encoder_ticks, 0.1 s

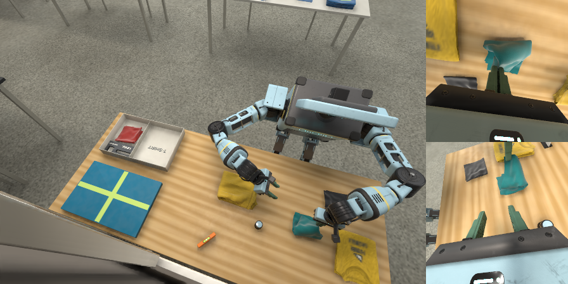R joints 108 51 -61 103 115 -70 -41, 524 -136 155, 2 75 -66, 100 -2 1, 49. L joints 137 17 -100 74 104 -89 51, 595 87 112, 0 0 -100, -7 -100 0, 2. Torso joints 312. Base. Camera 939 -294 1136, -51 -18 -84, -31 95 -2
3277,2627,1350,3223,3355,1251,1584,49,3612,2246,912,2895,3236,1041,2632,2,312,0,0,2048

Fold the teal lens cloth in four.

3277,2627,1350,3223,3355,1251,1584,49,3633,2247,932,2897,3244,1014,2593,1,312,0,0,2048
